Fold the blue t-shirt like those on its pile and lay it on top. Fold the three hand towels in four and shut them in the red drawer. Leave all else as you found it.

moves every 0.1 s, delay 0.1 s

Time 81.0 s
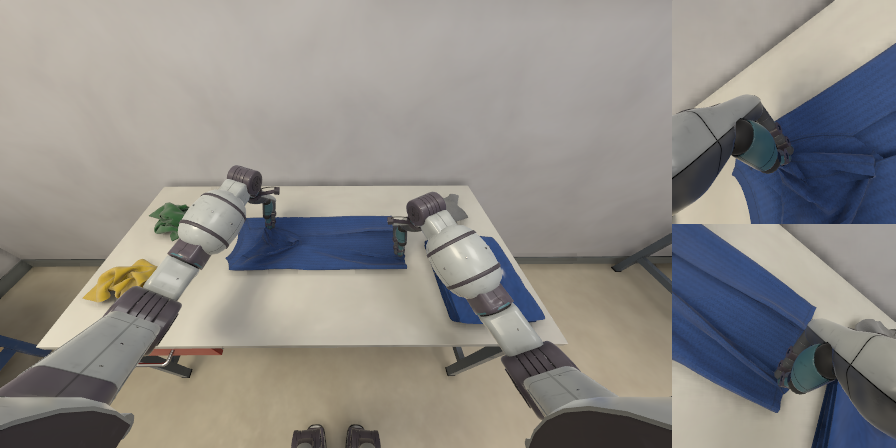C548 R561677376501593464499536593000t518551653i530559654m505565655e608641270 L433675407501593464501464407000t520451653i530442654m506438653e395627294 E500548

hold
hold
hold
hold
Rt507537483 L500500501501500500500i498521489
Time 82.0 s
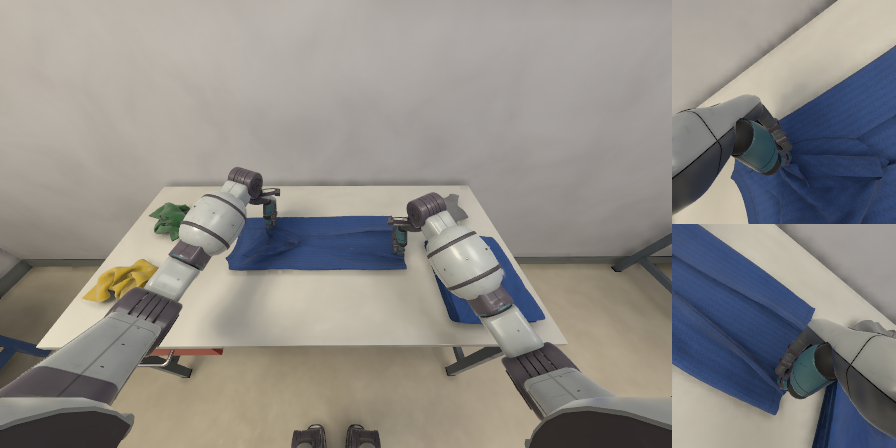C548 R561677376501594466499534594006t521546652i531570654m506575654e609641269 L433676408501594466501466406009t521456652i530429655m506425654e396627294 E500548

R500500501501500501500t500492501m500505500 L500500501501500500500t500507500
Lt500501500
hold
Rt500501500
hold
R500501501501500500500 L500499501501500500500
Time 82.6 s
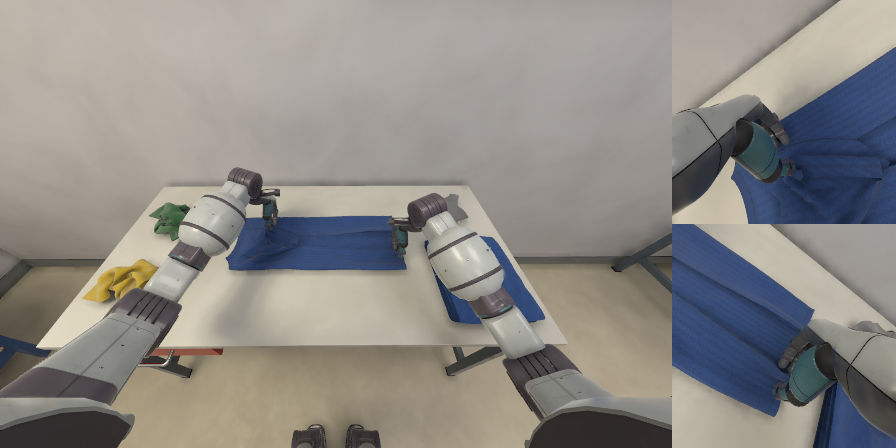C548 R561677376500595467499533595029t521533654i530583655m506583654e609641268 L433676408501594467501467406029t521467653i530418655m506417655e396628293 E500548

R500501505504500500500 L500499506504500500500
R500501510507500500500 L500499512507500500500
R500500515510500500500 L499499517510500500500
R500500520512500500500 L499498521512499500500
R500498523512500500500 L498497524512499500500
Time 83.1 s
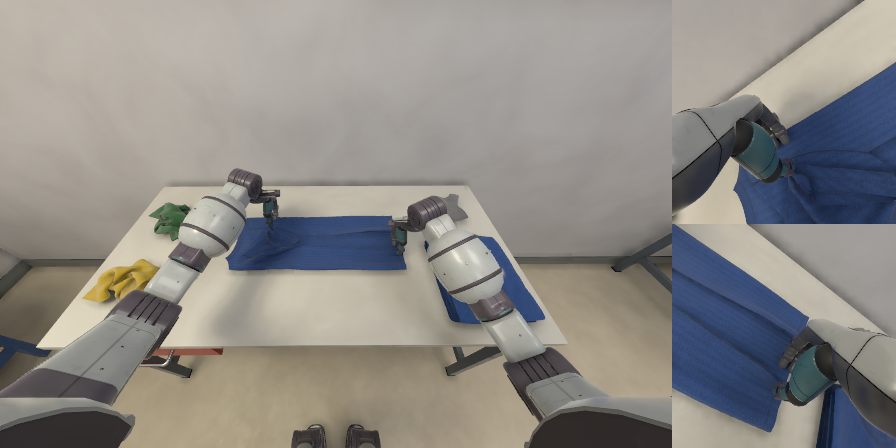C548 R561677382500598478499522598029t522534654i530583655m506583654e609642267 L433676415501598478501478402029t521466653i530418655m506417655e396628293 E500548

R501496523511500500500 L496495523511500500500
R503493517509500500500 L495492515509500500500
R505489510508500500500 L495488505508500501500
R509483505507500500500 L495482498506500501500
R512480502505500500500 L495479494505500500500
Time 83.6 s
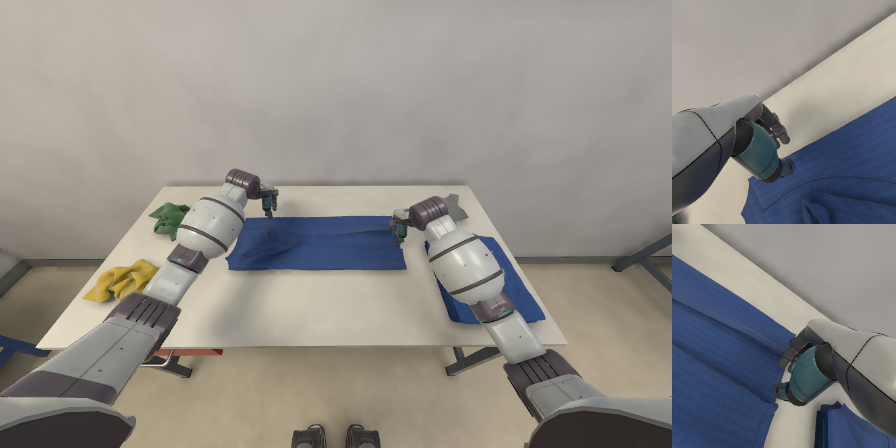C548 R562673392500600495499505600028t522534654i530583655m506583654e609642266 L431671423500600495501495400029t521466653i530418655m506417655e395629291 E500548

R511482500503500500500e512494498 L496480494504500500500e487497492
R508488500502500500500 L497487495502500500500
R504494501 L498494497
hold
hold
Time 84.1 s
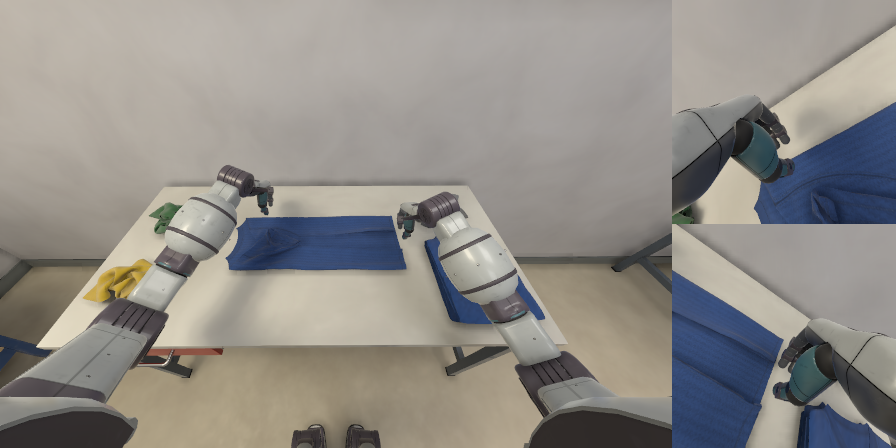C548 R567666392500600500499500600028t522534654i530583655m506583654e613640265 L429664421500600500501500400029t521466653i530418655m506417655e390628288 E500548

L500499501
hold
hold
L498501494
L494501487
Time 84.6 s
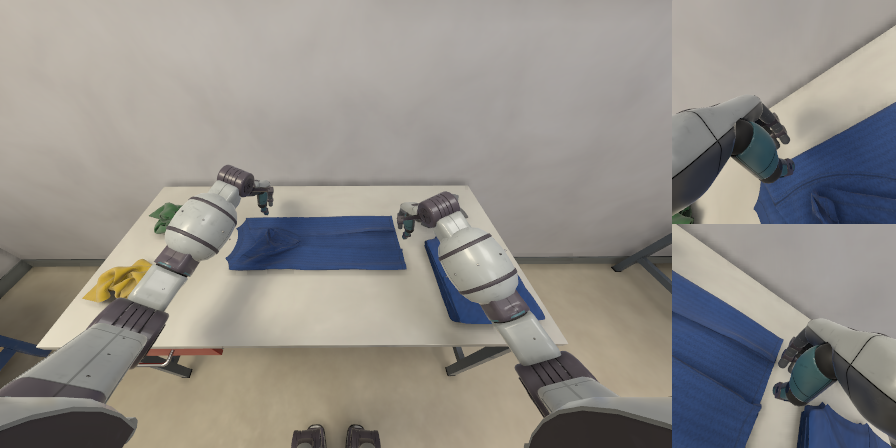C548 R567666392500600500499500600028t522534654i530583655m506583654e613640265 L429664421500600500501500400029t521466653i530418655m506417655e390628288 E500548

L490501479
L487500473
L486501468
L486502468
L486502468
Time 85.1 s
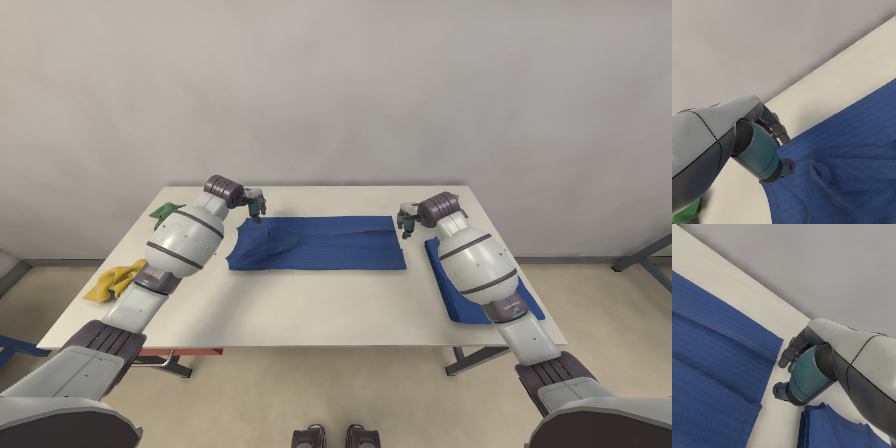C548 R567666392500600500499500600028t522534654i530583655m506583654e613640265 L423664407500600500501500400029t521466653i530418655m506417655e382630277 E500548

L487502469
L488501474
L491501481
L495501489
hold
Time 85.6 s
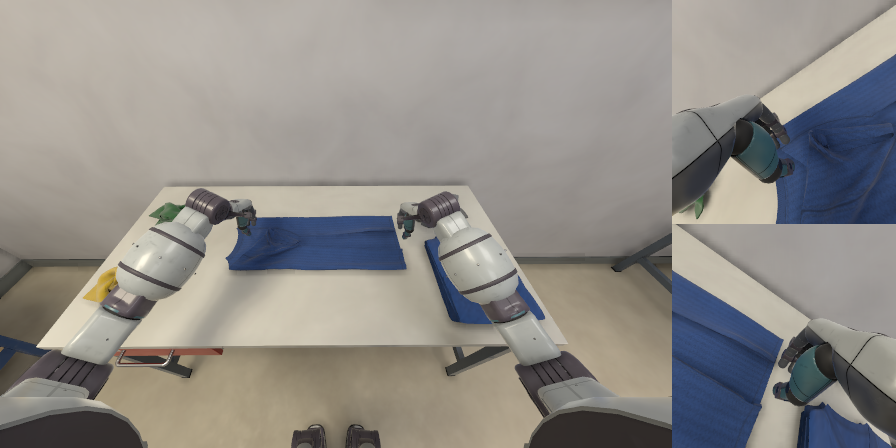C548 R567666392500600500499500600028t522534654i530583655m506583654e613640265 L417665394500600500501500400029t521466653i530418655m506417655e373630263 E500548

hold
hold
hold
L504500496500501500500
L509500491499502500500
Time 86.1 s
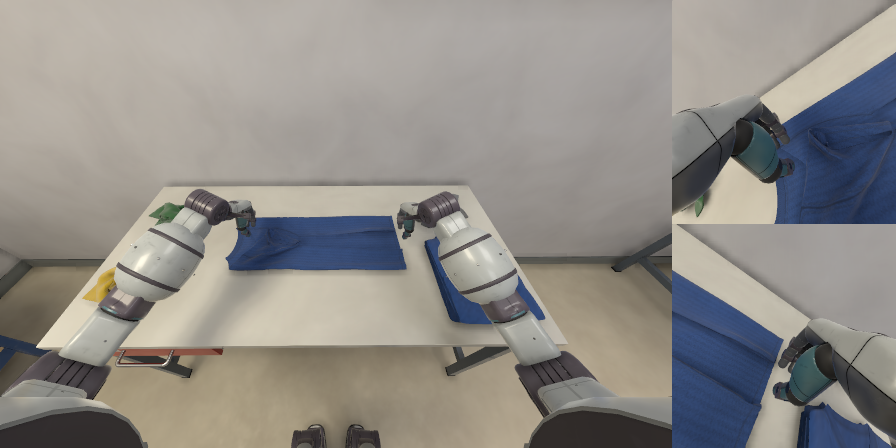C548 R567666392500600500499500600028t522534654i530583655m506583654e613640265 L417665393500600500501500400029t521466653i530418655m506417655e373629262 E500548

L514502486498504500500
L517503484497505500500
L517505485497505500500
L517505487497504500500
L516507488497504500500
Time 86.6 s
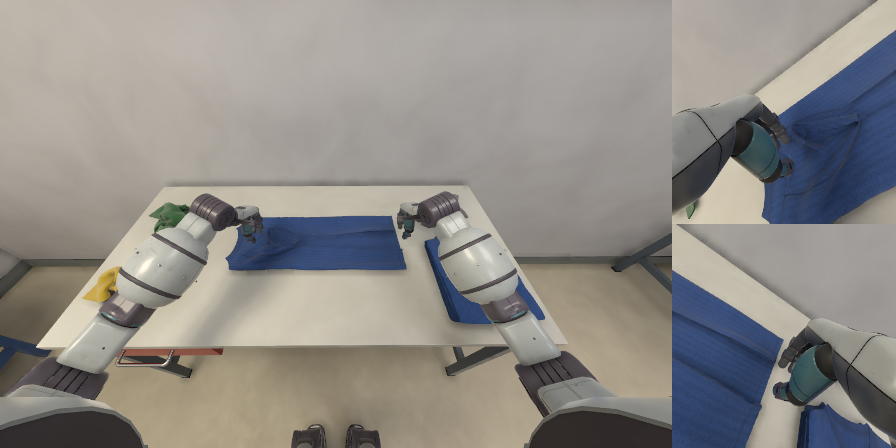C548 R567666392500600500499500600028t522534654i530583655m506583654e613640265 L425667386500600496494496400029t521466653i530418655m506417655e372630260 E500548

L515508490497505500500
L514509492497505500500
L513510494497505500500
L513513496497503500500
L512515497498502500500
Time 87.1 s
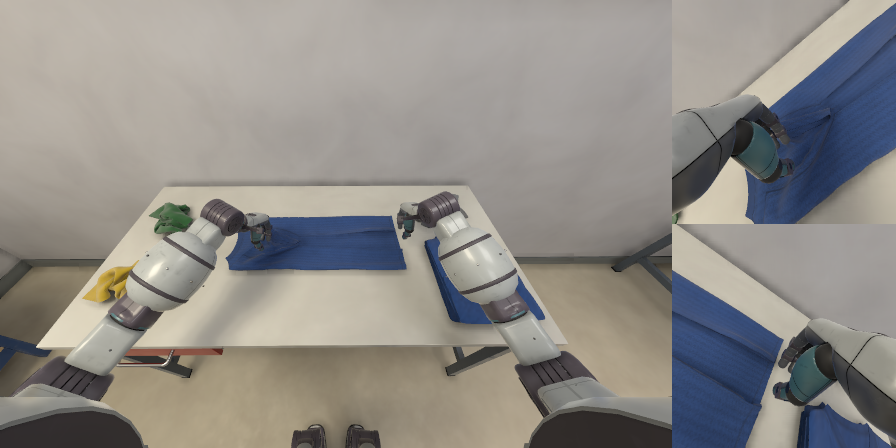C548 R567666392500600500499500600028t522534654i530583655m506583654e613640265 L433672381499600491485491402029t521466653i530418655m506417655e374631260 E500548

L510516499
L507514501
L504509510
L502504518
L501501523
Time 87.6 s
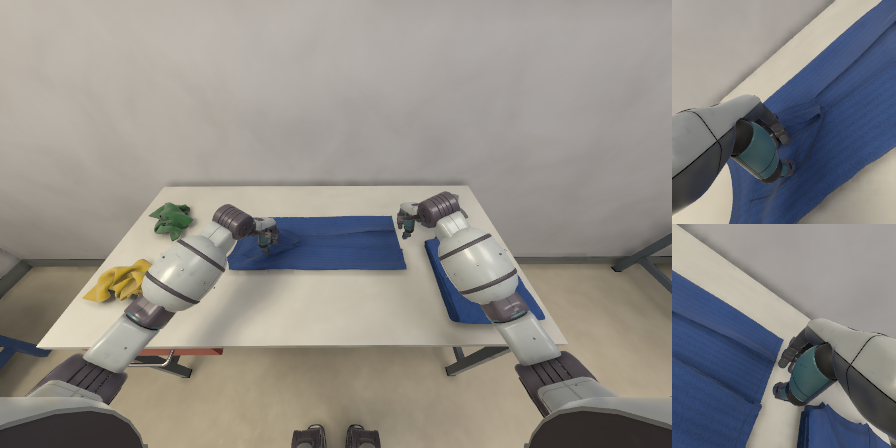C548 R567666392501600500499500600028t522534654i530583655m506583654e613640265 L437678383498599489484489402029t521466653i530418655m506417655e378634262 E500548

L501501523
L501500523
L501500521
L501500521
L501500521
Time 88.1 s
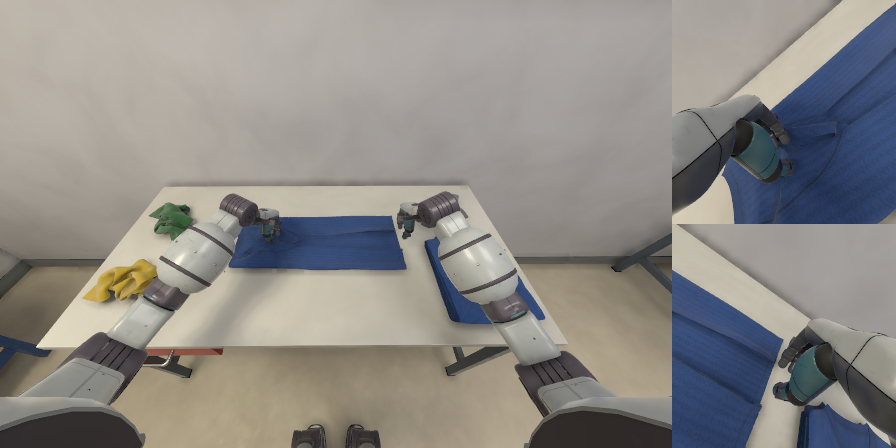C548 R567666392501600500499500600028t522534654i530583655m506583654e613640265 L437679395499599489484489402029t521467653i530418655m506417654e383634272 E500548

L501500517
L501500512
L501500506
L500500502
hold
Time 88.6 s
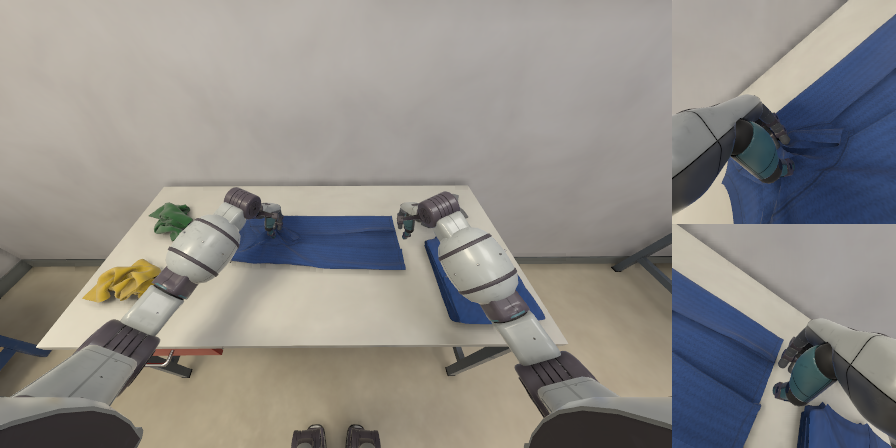C548 R567666392500600500499500600028t522534654i530583655m506583654e613640265 L438679402499599489484489402029t521467653i530418655m506417654e387633278 E500548

Lm500501500
hold
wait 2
L499495494500501500500m500499500
L498489489501502500500
L494479487504507499500
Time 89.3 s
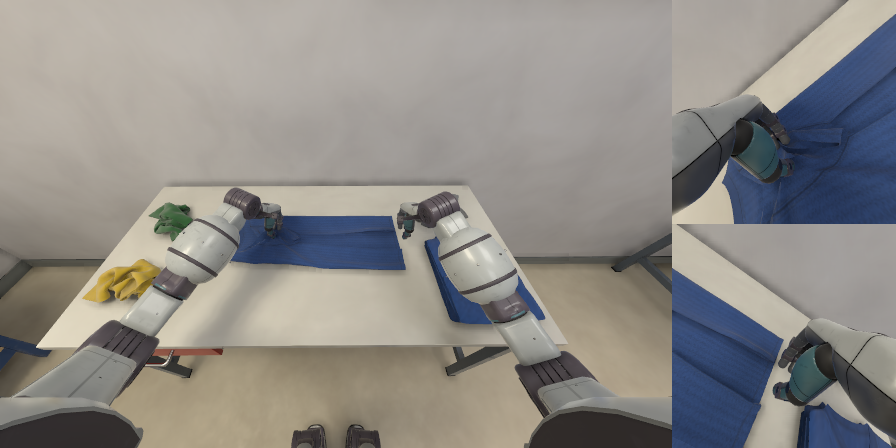C548 R567666392500600500499500600028t522534654i530583655m506583654e613640265 L438678401498599489483489402028t521467653i530418655m506418654e386633277 E500548

L489475486506513498500
L485481487505516498500
L484492488502517499500
L483498488500517499500
L482499489500517499500
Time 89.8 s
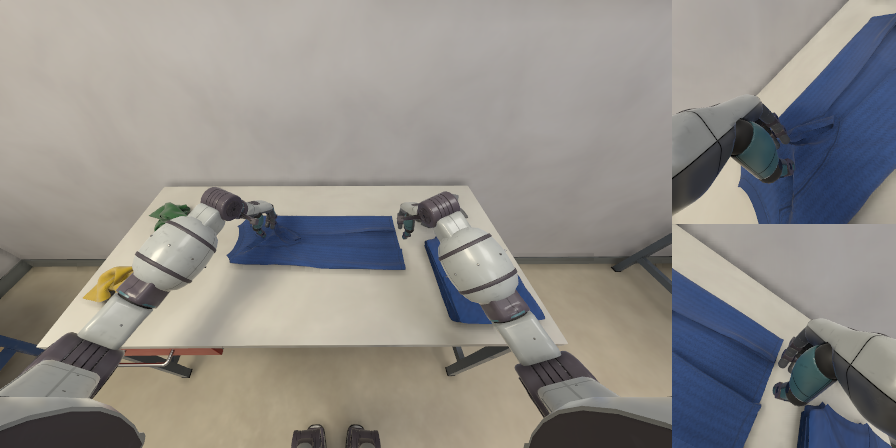C548 R567666392500600500499500600028t522534654i530583655m506583654e613640265 L432669394498600498461497408028t521467653i530418655m506417654e374627270 E500548

L481499488499517499500
L480499487499517499500
L480499488500517499500
L479500488500517499500
L477500488499517499500
